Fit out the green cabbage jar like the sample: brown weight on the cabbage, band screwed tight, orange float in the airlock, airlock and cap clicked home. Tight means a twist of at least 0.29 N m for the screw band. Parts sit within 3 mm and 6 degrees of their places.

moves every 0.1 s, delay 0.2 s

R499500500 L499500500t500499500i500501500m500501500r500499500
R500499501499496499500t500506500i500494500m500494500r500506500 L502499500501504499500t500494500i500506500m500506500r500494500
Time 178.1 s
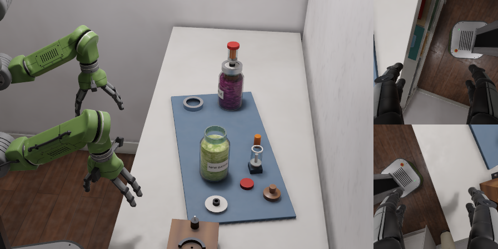C537 R447754507508599511592497460126t518426647i518574647m482574647r482426647e372722508 L422754605509599494403508478126t518574647i518426647m482426647r482574647e344717605

R503497502498489497500t500511500i500489500m500489500r500511500e499497500 L507498501502510499500t500488500i500512500m500512500r500488500
R506495504497479494500t500508502i500488503m500488503r500512503 L515497502503521498500t500489500i500511500m500511500r500489500
R509494505495468491500t500499499i500501499m500501499r500499499 L524497503504532496500t500491500i500511500m500511500r500489500
R511493506493459489500t500500499i500499499m500499499r500501499 L531496503506541495500t500494500i500511500m500511500r500489500
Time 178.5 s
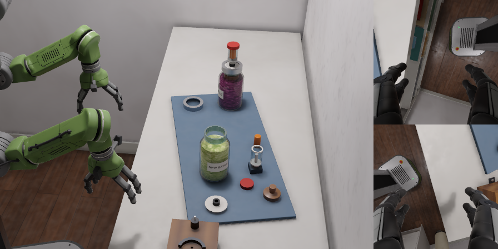C537 R448753508510599510595494471115t518435647i518565647m482565647r482435647e372722508 L425753606509599495401509489113t518565647i518435647m482435647r482565647e346717605

R513491507492455488500 L534494504508546494500t500495500i500511500m500511500r500489500
R513491507491455488500t500503500i500498500m500498500r500502500 L536494504509549494500t500495500i500511500m500511500r500489500
R513491507489455487500t500515502i500479502m500479502r500521502 L536494504510550494500t500493500i500511500m500511500r500489500
R513491507487455487500t500501500i500500499m500500499r500500499 L536494504510550495500t500492500i500511500m500511500r500489500
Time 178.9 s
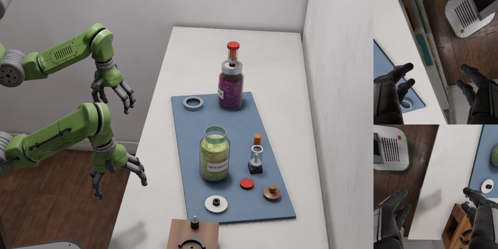C537 R453750511520598509592478532111t518435646i518563647m482563647r482437647e371722508 L438752607513599497414513550092t518556647i518449647m482449647r482551647e356715605

R512491507486455488500i500505499m500505499r500495499e502505500 L536494504511549495500t500492500i500512500m500511500r500488500
R512491507485455488500e502506500 L536494504512549495500t500491500i500512500m500512500r500488500e525488500
R513491507484456488500 L536494504512549496500t500491500i500512500m500512500r500488500
R513491508482457488500 L537493504513549496500t500492500i500511500m500511500r500489500
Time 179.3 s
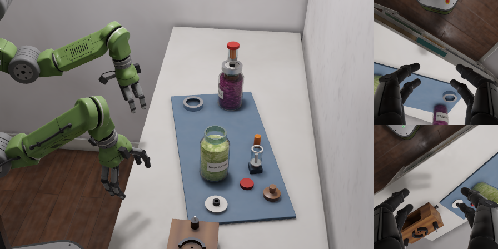C537 R460746514532594508547477585107t518438647i518561647m482561647r482439647e371722508 L455750609519598500471505596068t518546647i518462647m482462647r482538647e368711606

R512491507480457489500e502504500 L536494504514549496500t500489500i500506500m500506500r500494500
R512491507479458489500e502504500 L535494504514549497500t500488500i500504500m500504500r500496500
R513491507478458489500e500501500 L536494504515548498500t500495499i500502499m500502499
R513491508477459489500e498498500 L537493504516548497500t500493498i500514496m500514496r500486496e515493500
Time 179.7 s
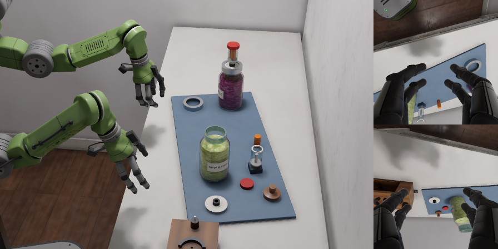C537 R466742517543590507482501598110t518437647i518563647m482563647r482437647e372724508 L471747611524597504543486589045t518534647i518473647m482473647r482527647e380706606

R513491507475460489500 L536494504516548498500t500497500i500501500m500501500r500499500
R512491507474460489500 L536495504517548499500t500494499i500507499m500507499r500493498
R512491507473461489500 L536494505517548499500t500498501i500494502m500494502r500506502
R512492507472462489500 L536494504518548499500i500495501r500505501
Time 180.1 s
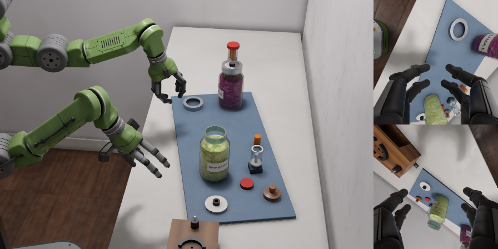C537 R472739520553584505433538564111t518437647i518563647m482563647r482437647e372723508 L487745613529596507589471534030t518526646i518480646m482480646r482520646e392701607

R513491507471463490500 L536494505519547499500t500501501
R513491507470464490500 L536494504519547500500
R513491507468465490500 L536494504520546500500m500499500
R512491507467466490500 L534494504520544500500
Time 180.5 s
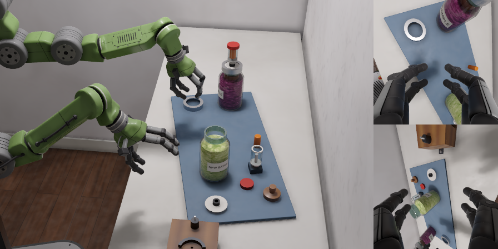C537 R479735523563577504423563498111t518437647i518563647m482563647r482437647e372723508 L503743615534594510588473460033t518525647i518476647m482476647r482524647e404694607

R512491507467466490500e499500500 L531495504518541501500e524493500
R512491507465467490500e500498500 L525495503515532500500e520498501
R512492508464469491500 L516496503510522500500
R512491508465471491500 L508497502506512500500
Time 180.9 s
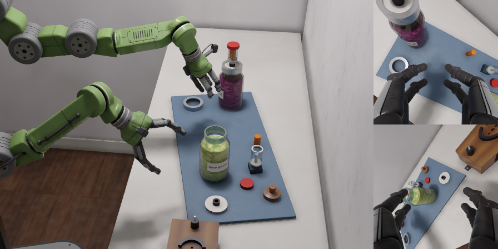C537 R485731526572569503450555433111t518437647i518563647m482563647r482437647e372722508 L518741617538592512546493411034t518525647i518475647m482475647r482525647e416688607

R511492507466473491500 L502499501502505499500
R509493505471478493500
R506495503480485495500
R503496502489491497500
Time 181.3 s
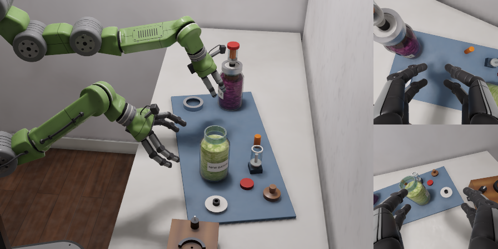C537 R491728529580560502491514401111t518437647i518563647m482563647r482437647e372722509 L522741618540591513531500405034t518525647i518475647m482475647r482525647e419686607

hold
hold
hold
hold
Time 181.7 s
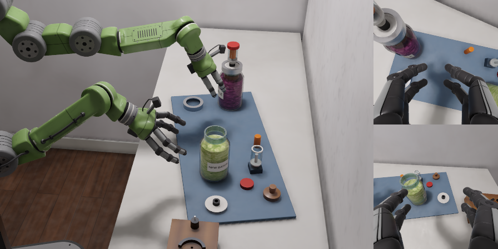C537 R492727530582557502503500400111t518437647i518563647m482563647r482437647e373722509 L522740618540591513531500405034t518525647i518475647m482475647r482525647e419687607

hold
R498499500 L497499500
hold
R498499500 L498499500
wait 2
B501499499
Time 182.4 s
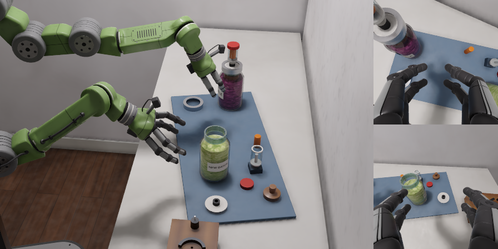C537 R492727530582557502502500400111t518437647i518563647m482563647r482437647e373722509 L521740618540591513531500405034t518525647i518475647m482475647r482525647e419687607

B506494491
B516484478
R501501498500500500500 B526473464
R505503494 B534465454
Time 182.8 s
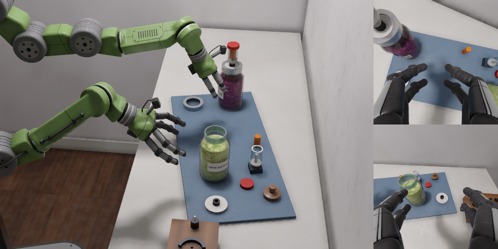C537 R492726527582557500501500400111t518437647i518563647m482563647r482437647e373722508 L524740614541590512530499404034t518525647i518475647m482475647r482525647e420687606

B539459447
B541457443
B540458445
B535463451
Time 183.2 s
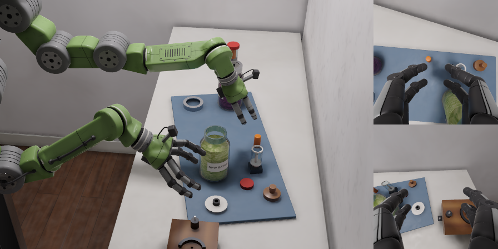C537 R506727492581558489486500401111t518437647i518563647m482563647r482437647e383722493 L549741574542591506516499401034t518525647i518475647m482475647r482525647e442687584

B528471461
B518481473
B508491488
hold
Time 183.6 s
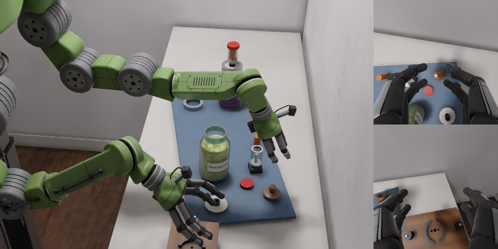C537 R513727457579558479473501404111t518437647i518563647m482563647r482437647e391722474 L566741533542591501502500400034t518525647i518475647m482475647r482525647e463687556

hold
hold
hold
hold
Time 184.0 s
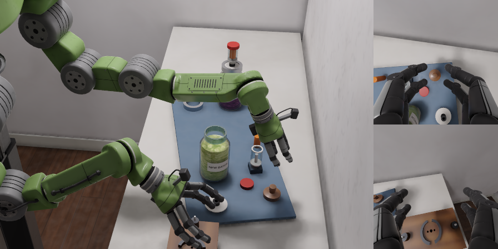C537 R512726457579557477472500404111t518437647i518563647m482563647r482437647e392722471 L566740532542591500501499400034t518525647i518475647m482475647r482525647e465687552

L500500497501500500500
hold
hold
hold
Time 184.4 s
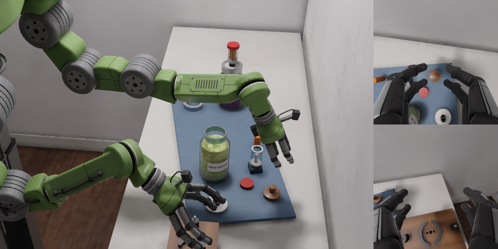C537 R513727455579558477472500404111t518437647i518563647m482563647r482437647e392722472 L567740530542591501501500400034t518525647i518475647m482475647r482525647e466687552

L498507502
L499517502
L499528502
L500534502500499500500
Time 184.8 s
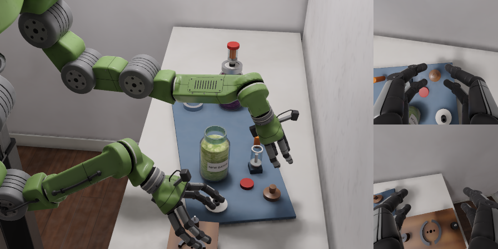C537 R512727456579557477472500404111t518437647i518563647m482563647r482437647e392722471 L566743531542591501501500400034t518525647i518475647m482475647r482525647e466687551

L499531502
L498520502
L498510502
hold
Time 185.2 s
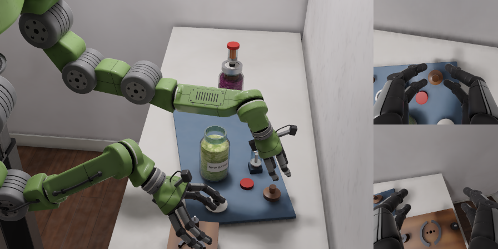C537 R512727456579557477472500404111t518437647i518563647m482563647r482437647e392722472 L567756532542591501502500400034t518525647i518475647m482475647r482525647e466692552

hold
hold
L499500500
hold
hold
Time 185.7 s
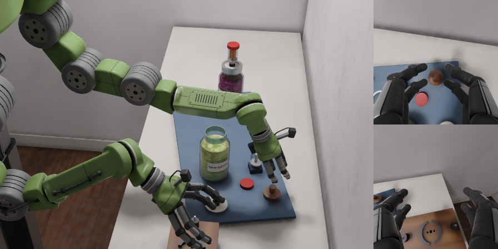C537 R512727456579557477472500404111t518437647i518563647m482563647r482437647e392722472 L567757532542591501502500400034t518525647i518475647m482475647r482525647e466693552

hold
L498509500
L498520499
L499525499
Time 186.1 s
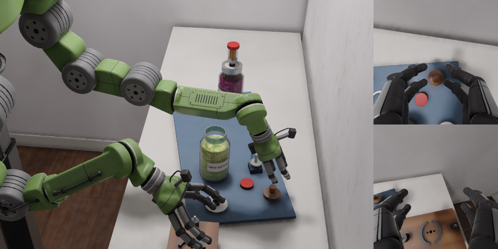C537 R512727456579557477472500404111t518437647i518563647m482563647r482437647e392722472 L567758532542591501502500400034t518525647i518475647m482475647r482525647e466693552

L500524500
L499520500
L498513500
L498506501
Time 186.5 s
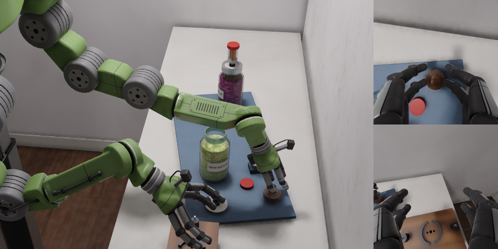C537 R512727456579557477472500404111t518437647i518563647m482563647r482437647e392722472 L567769531542591501502500400034t518525647i518475647m482475647r482525647e467696551

L498501501
hold
hold
hold
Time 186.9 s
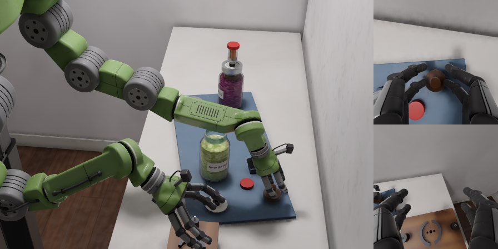C537 R512727456579557477472500404111t518437647i518563647m482563647r482437647e392722472 L567771531542591501502500400034t518525647i518475647m482475647r482525647e467697551

hold
L499499500
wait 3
Lt500494500i500506500m500506500r500494500
Li500510500r500490500
Lt500494500i500505500m500506500r500495500
Lt500494500i500505500m500506500r500494500
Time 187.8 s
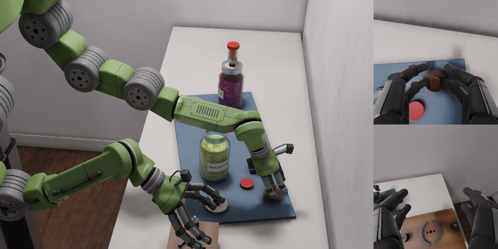C537 R512727456579557477472500404111t518437647i518563647m482563647r482437647e392722472 L567771531542591501502500400028t518522647i518478647m482477647r482522647e468697551

Lt500497499i500505499m500505499r500495499
Lt500488495i500518493m500517493r500482493
Lt500482491i500527486m500528486r500472486
Li500522489
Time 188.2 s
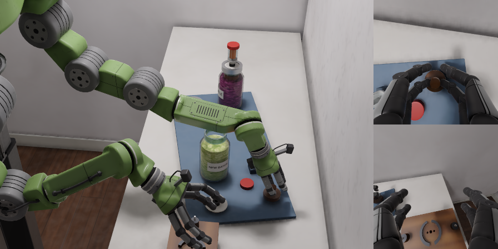C537 R512727456579557477472500404111t518437647i518563647m482563647r482437647e392722472 L567771531542591501502500400014t518515646i518486646m482483647r482516647e468697551

L499496500t500507504i500489505m500501501r500500501
L499492501t500508504m500501501r500501501
L496485501i500489504
L490477502500499500500m500504500
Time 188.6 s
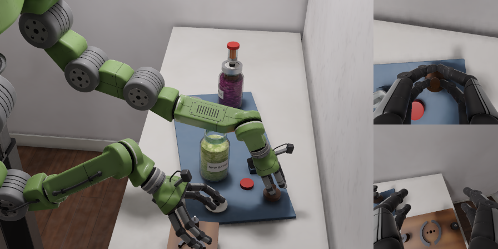C537 R512727456579557477472500404111t518437647i518563647m482563647r482437647e392722472 L567771531542591501502500400001t518510645i518493644m482483647r482515647e468697551

L483468502500498500500t500500501m500504499r500498499
L475462503500498500500t500499500m500504499
L469459504500498500500m500504499r500497499
L466458504500497501500m500505499r500496499
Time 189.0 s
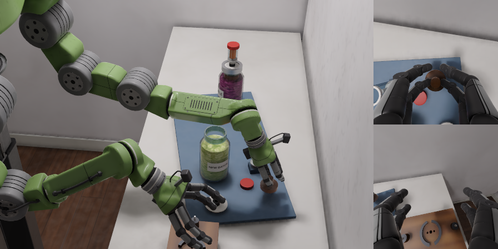C537 R512727456579557477472500404111t518437647i518563647m482563647r482437647e392722472 L562760532543590501504500400014t518515647i518485646m482483648r482517647e462698552

L465458504500496501500m500505498
Re502501500 L465458504501496501500t500501500e476491504
L464459505501497501500r500495498
L464458505500497501500r500494498
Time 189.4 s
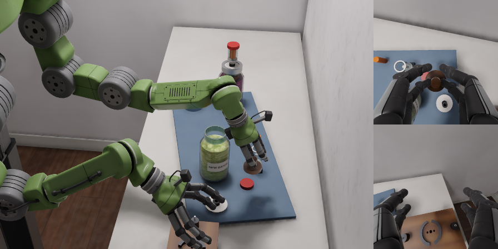C537 R512727456579557477472500404111t518437647i518563647m482563647r482437647e392722472 L548742533543590503508499400014t518514647i518485646m482484647r482517647e450699555

L463462508500496502500m500505498e480496504
Re502501500 L461467512501496502500r500494498e482504505
Re501499500 L460477519501497501500r500493498e480512508
L459487525500497501500m500505497
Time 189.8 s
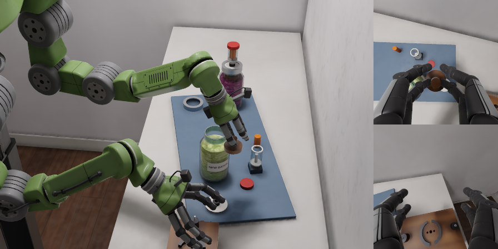C537 R512727456579557477472500404111t518437647i518563647m482563647r482437647e392722471 L533725536543590505513499401014t518515647i518485646m482484647r482517647e439696557

L461498529500496502500m500506497r500493497
L464505530501496502500r500493497
L472508526501497501500r500493497
L481507518r500493498
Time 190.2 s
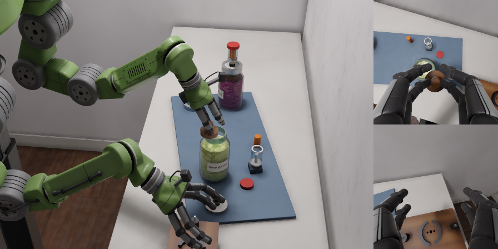C537 R512727456579557477472500404111t518437647i518563647m482563647r482437647e392722471 L516721547543590507517499402015t518515647i518485646m482484646r482516647e426701562

L489505510m500507498r500492498
L495502505
Lm500508498
Lr500492497
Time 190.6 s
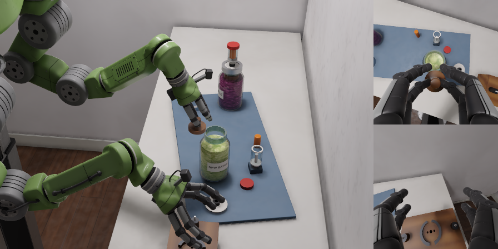C537 R512727456579557477472500404111t518437647i518563647m482563647r482437647e392722472 L509723553542590508519500402015t518515647i518485646m482484647r482516647e417704566

hold
Lm500509497
hold
hold
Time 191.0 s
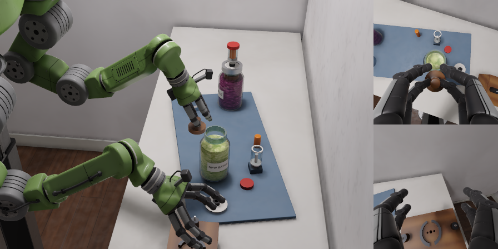C537 R512727456579557477472500404111t518437647i518563647m482563647r482437647e392722471 L509724554542590508519500402015t518515647i518485646m482484647r482516647e417704566

Lm500510497r500491497
L504500501
Re500499500 L514501503e517505497
L524503506500499501500
L530504507r500491496
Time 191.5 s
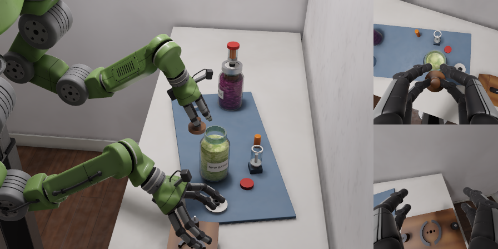C537 R512727456579557477472500404111t518437647i518563647m482563647r482437647e392722472 L510724554542590508519500402015t518515647i518485646m482484647r482516647e418704565

L526505506m500511496
L516507504
L505510502r500490496
L499512500
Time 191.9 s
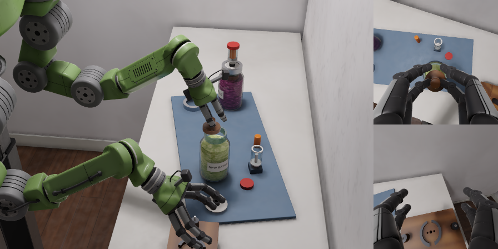C537 R513727456579557477472500404111t518437647i518563647m482563647r482437647e392722471 L521726556540591509520501402015t518515647i518485646m482484647r482516647e429704564

L498514500m500511496
L499514500
L500513500
L500511500m500512496r500489496
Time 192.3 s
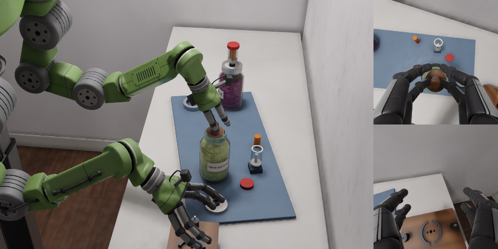C537 R512727456579557477472500404111t518437647i518563647m482563647r482437647e392722472 L523731557541591509520500402015t518515647i518485646m482484647r482516647e429707564

L499508500
Le501511500
Le502509500
Lr500488496
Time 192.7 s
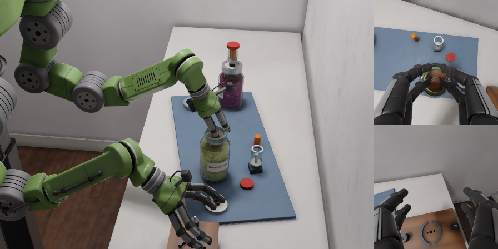C537 R512727456579557477472500404111t518437647i518563647m482563647r482437647e392722472 L523737557541591509520500402015t518515647i518485646m482484647r482516647e428709565

Lm500512495
hold
Lt500506500i500494500m500506496r500494497
Lm500504496r500495497
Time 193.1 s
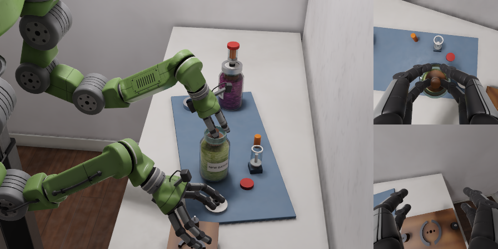C537 R512727456579557477472500404111t518437647i518563647m482563647r482437647e392722472 L523737557541591509520500402015t518515647i518485646m482485647r482516647e428711565

Lm500503496r500496497
Lm500503498r500497498
Lm500502499r500498498
Lm500501500r500499499
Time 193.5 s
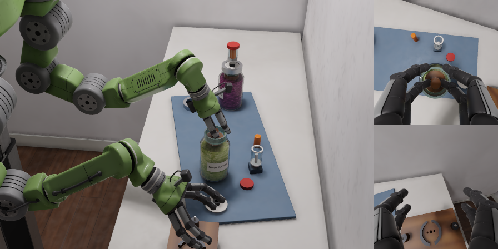C537 R512727456579557477472500404111t518437647i518563647m482563647r482437647e392722472 L523737557541591509520500402025t518521647i518480646m482484645r482516646e428711565

Lr500500499
Lm500500501
Lm500499500r500501500
Lm500499500
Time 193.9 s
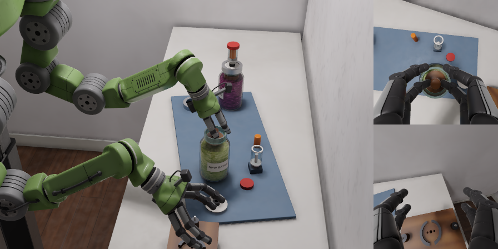C537 R512727456579557477472500404111t518437647i518563647m482563647r482437647e392722472 L523737557541591509520500402026t518521647i518479646m482483645r482517645e428711565

Lm500498501r500503501
Lm500497501r500503502
hold
Lr500502501
L499499500
L499498500r500502501
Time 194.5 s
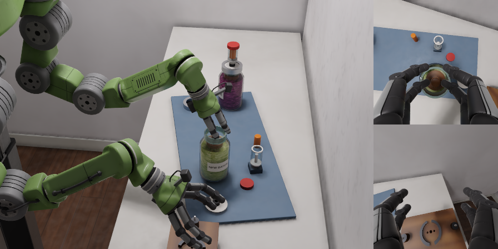C537 R512727456579557477472500404111t518437647i518563647m482563647r482437647e392722472 L523736557541591509520500402026t518521647i518479646m482480646r482519646e428711565

L499497500r500503501
L499496500
L499496500r500501500
L499495500
L499495500r500499499
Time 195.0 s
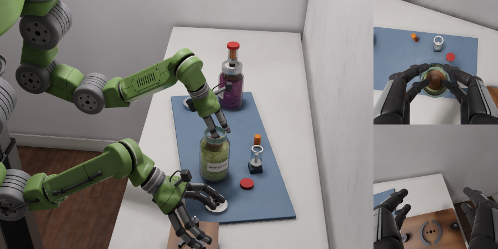C537 R512727456579557477472500404111t518437647i518563647m482563647r482437647e392722472 L523736557541591509520500402026t518521647i518479646m482480646r482522647e428711565

hold
hold
L499496500
L498491499
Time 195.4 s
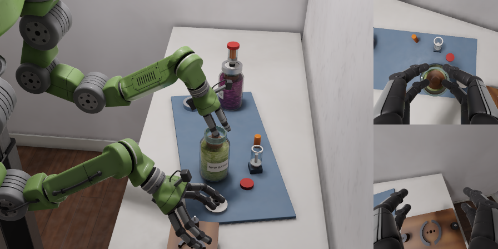C537 R512727456579557477472500404111t518437647i518563647m482563647r482437647e392722472 L523734557541591509520500402026t518521647i518479646m482480646r482521646e429710564

L497485493500501498500
L496483485500502496500
L494485474500502493500
L492491464501503490500
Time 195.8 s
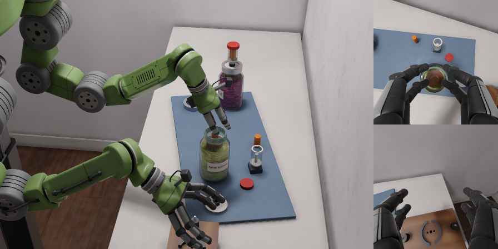C537 R512727456579557477472500404111t518437647i518563647m482563647r482437647e392722472 L523731555542590508519500402026t518521647i518479646m482480646r482521646e429709564

L492502457501504488500
L492514456501505487500
L493525459501505486500
L495534463500505486500
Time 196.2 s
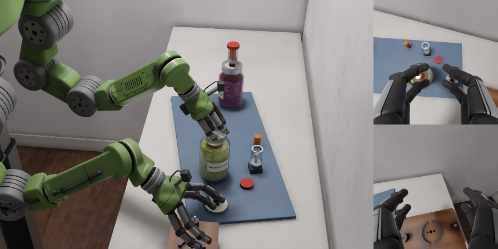C537 R512727456579557477472500404111t518437647i518563647m482563647r482437647e392722472 L521727541554584508515499401026t518521647i518479646m482480646r482521646e424712561

L497541471500505486500
L500545480501505486500
L502546487501504487500
L502543493501504489500
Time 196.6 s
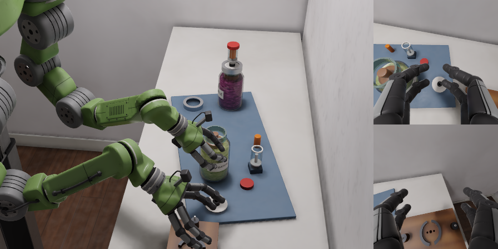C537 R512727456579557477472500404111t518437647i518563647m482563647r482437647e392722472 L520741525570571505508499400026t518521647i518479646m482480646r482521646e415722561

L501532497501503492500
L501521498500502494500
L500510499
hold
